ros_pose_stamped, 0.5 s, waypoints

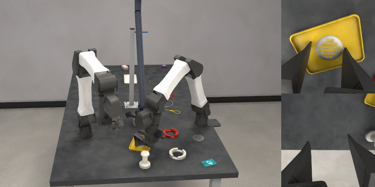R 270 -234 155, -8 0 -100, -7 100 0, 75. L 189 -54 17, -14 -11 -98, -59 81 -1, 64. Camera 1514 -376 910, -88 21 -43, 22 97 2
right_pose: {position: {x: 0.2701, y: -0.2341, z: 0.1550}, orientation: {x: 0.034, y: -0.999, z: 0.001, w: 0.041}}
right_gripper: {position: 0.0750}
left_pose: {position: {x: 0.1888, y: -0.0539, z: 0.0172}, orientation: {x: 0.307, y: -0.948, z: 0.031, w: 0.082}}
left_gripper: {position: 0.0637}

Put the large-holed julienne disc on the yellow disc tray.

right_pose: {position: {x: 0.2695, y: -0.2335, z: 0.1552}, orientation: {x: 0.030, y: -0.999, z: 0.002, w: 0.043}}
left_pose: {position: {x: 0.1855, y: -0.0495, z: 0.0257}, orientation: {x: 0.308, y: -0.947, z: 0.016, w: 0.086}}
left_gripper: {position: 0.0639}
